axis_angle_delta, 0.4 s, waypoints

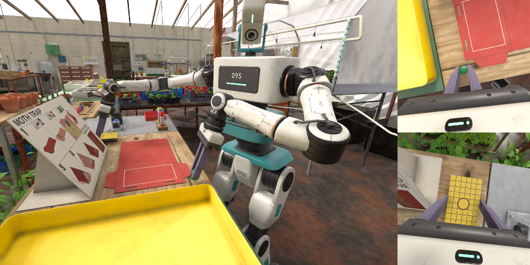R 546 -561 45, 31 -14 -94, -41 -91 0, 100. L 405 56 42, 30 -16 -94, -47 -88 0, 23. Base. Camera 807 537 403, -62 -72 -32, -76 65 1

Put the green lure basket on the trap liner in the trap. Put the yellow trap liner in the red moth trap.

right position: -6.7 4.2 2.5; rotation: 0.79 0.58 0.21 0.1; gripper: 9.8
left position: 5.8 1.2 3.7; rotation: 0.65 0.75 -0.09 0.1; gripper: 2.1
base: 0.0 0.0 0.0
